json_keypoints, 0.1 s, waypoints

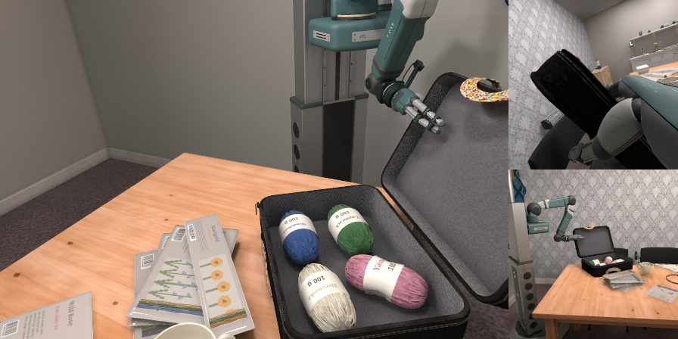R 477 -9 261, 79 45 -41, 57 -78 26, 87, tips 14 4 124, 21 106 124, 4 106 125. Camera 1109 -613 580, -86 22 -46, 28 96 -8
{"arm": {"points": [381.6, -62.8, 309.4, 446.2, 32.8, 246.8, 507.5, -50.2, 274.3], "thumb": [13.8, 4.4, 124.4], "index": [21.0, 105.7, 124.1], "middle": [4.1, 106.4, 125.5]}}

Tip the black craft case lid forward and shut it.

{"arm": {"points": [378.8, -76.7, 317.7, 443.9, 18.6, 255.1, 504.7, -64.4, 282.5], "thumb": [13.8, 4.3, 124.4], "middle": [4.2, 106.6, 125.4]}}
